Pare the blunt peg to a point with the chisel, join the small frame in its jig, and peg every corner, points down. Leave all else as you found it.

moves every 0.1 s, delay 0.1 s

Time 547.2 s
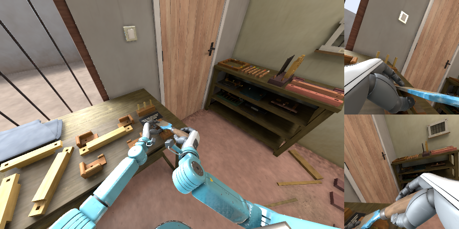C543 R509602330454552572582493557025t512524624i521564625m503566626e568613254 L482627364570534563558524422017t517475625i514430626m507456574e432609251 E491543

R502500497 L501497500501500503500t485500498i501514496e494497503
R505500494501501501500 L500498499i500508497e493498503
R507499491 L500500498t492499498i500503499e496499500
R507499491 L502501495t494498499i498499501
R507499491 L503502492t497499499i498495502
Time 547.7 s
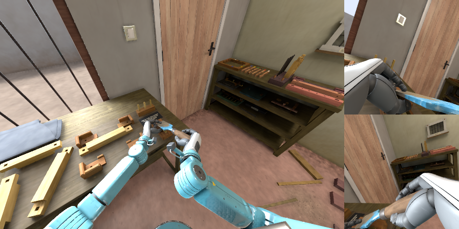C543 R510602328454551573583494556026t513524624i521564625m503566626e570614252 L483624364569535563557527422010t508476624i517445622m507456574e430608251 E491543

R506499492 L505502491501500502500t499500500i498490502
R506499492499500499500 L506502491t501502501i499490502
R506500492 L506501491t502504501
R504500494 L505504493t503504501i500496501
R501500498t502522494 L502510495499500499500t503504501
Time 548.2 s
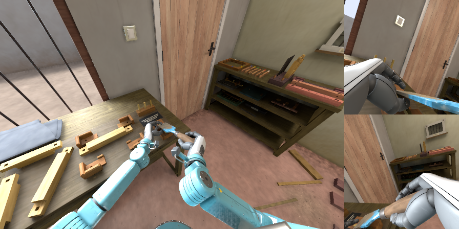C543 R513602323455552572583494556026t513524624i521564625m503566626e573614248 L485625360568536563557529423012t509472624i515434625m507456574e431609248 E491543

R498500502 L500515497t503504501
R497500503 L498518498498500499500
R497501504 L497519498t497505501
R496501506 L496518500497500500500
R496501507 L496517502t494507501
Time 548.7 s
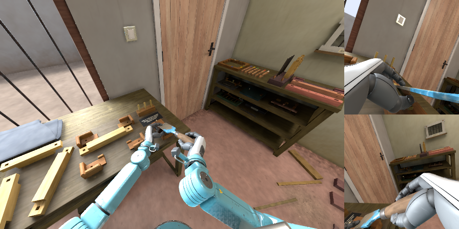C543 R513602324455552573583493556026t512524624i521564625m503566626e572614249 L486627359569534563557528423013t519471624i517430626m507456574e434611246 E491543

R495502508 L495516503t492508501i498505499
R494502510 L495516504t491508501
R493503511 L494516505t490508501i497505499
R493502510e497500509 L495516504t489507500i497506499
R495501507e497499508 L496516502t487506500i497509499
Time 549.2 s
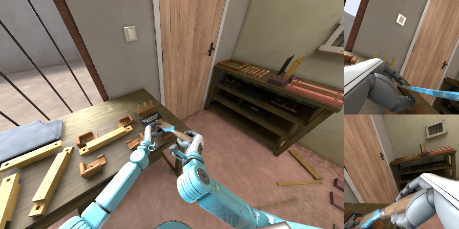C543 R512602326455552573583494556025t512524624i521564625m503566626e570614251 L484628360570534563557527422017t521475625i517427626m507456574e434611247 E491543

R494501509 L496517503t486505499i497509498
R493502510 L495517503t486504499i497509498
R493503511 L494518503t485502499i497509498
R492504512t506522494 L494518504t485501498i498509498
R492505512 L494519504t485499498i498509498
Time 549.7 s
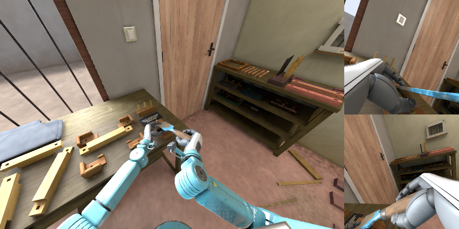C543 R510601328455552573583494556025t511524624i521564625m503566626e569614254 L484627362570533563557527422020t519478625i515430626m507456574e434610249 E491543

R492506512 L494519503t484498498i498509498
Lt484496498
Lt484495498i498509498
Lt484494498
Lt484492498i499509498
R491506512 L493520503t485493498i499509498
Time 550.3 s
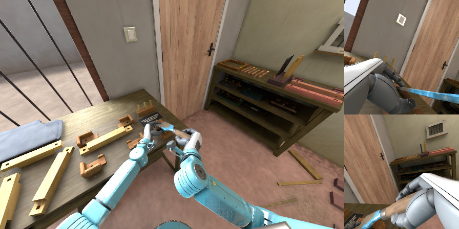C543 R510601328455552573583493556025t511524624i521564625m503566626e568614254 L483627363570533563557527422018t517477624i515432625m507456574e434610250 E491543

R490506512 L493520503
R490506512 L493520503i499509499
R494503508 L496519500i500512498
R497501504 L498517498t484505500i500514498
R497501505 L497517499t484506500i501515497
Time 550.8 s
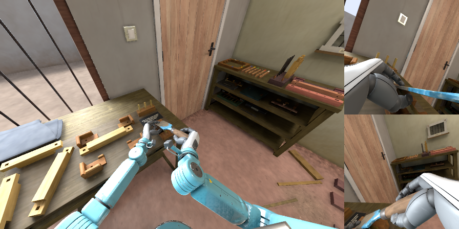C543 R508602330455552572583493556025t512524624i521564625m503566626e567614254 L482627364570534563557527423011t518468623i514428626m507456574e434610250 E491543

Lt484507500i501516497
L498517499t483508500i501517496
Lt483509500
Lt483509500i502517496
Lt483510499i502517495
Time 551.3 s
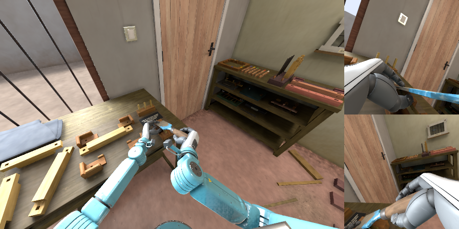C543 R508602330455552572583493556025t511524624i521564625m503566626e566614255 L481627364570533563557526422012t518470624i514430626m507456574e434610250 E491543

L500515498t483511499i502517495
R499502503 L500510499498500503500t482511499i502517495
R500502502 L501504499t482511500
R500502501 L502499500t482511500i502516496e488496505
R501501499 L502496500499500502500e489496505
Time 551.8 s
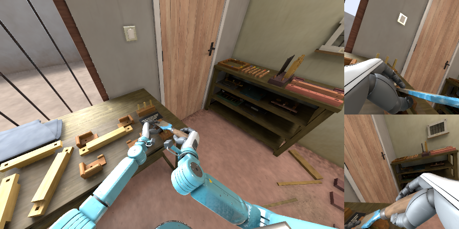C543 R508602329455552572582494556025t512524624i521564625m503566626e567614254 L481626364569535563557527422011t514473624i515438624m507456574e432609251 E491543

R503500496501500501500 L501498499i500507498e493498503
R506500492 L502500497t491509500i499501500e496499499
R507499490 L503501493t493508500i498491503
R507499491 L505502491501500501500t496507500i498487503
R507500491t502522494 L506503490t498507500i499489502
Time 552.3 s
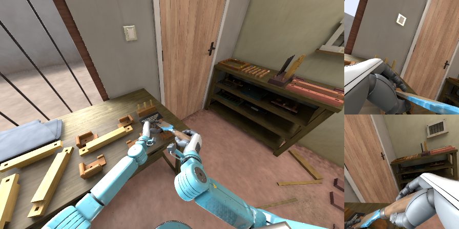C543 R510602326454551573583494556026t514524624i521564625m503566626e569614251 L483624363569536563557527422012t507476624i516441624m507456574e428608251 E491543

R507499491 L508503490501501501500t500506500
R507500491 L508503490t501506500
R506500492499500499500 L506504491t501505500
R502500496 L503509494498500499500t501504501
R499500501 L500514496497500498500t501503501
